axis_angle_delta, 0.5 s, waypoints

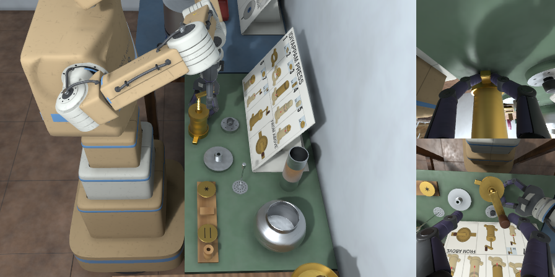R 337 -25 217, 0 0 -100, 0 100 0, 78, tips 0 -48 146, 0 47 146. L 320 43 15, -14 -50 -86, 96 -28 0, 13, tips 0 16 145, 0 -14 145. Base. Camera 278 -942 1219, 4 59 -80, 100 -3 3

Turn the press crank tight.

right position: 0.9 -5.4 -0.1; rotation: 0.17 -0.97 -0.18 0.4; gripper: 7.8; thumb: 0.0 0.0 0.0; index: 0.0 0.0 0.0
left position: 0.0 -0.1 0.0; rotation: 0.90 0.36 -0.22 0.2; gripper: 0.0; thumb: 0.0 -1.0 -0.4; index: 0.0 1.6 -0.7
base: 0.0 0.0 0.0
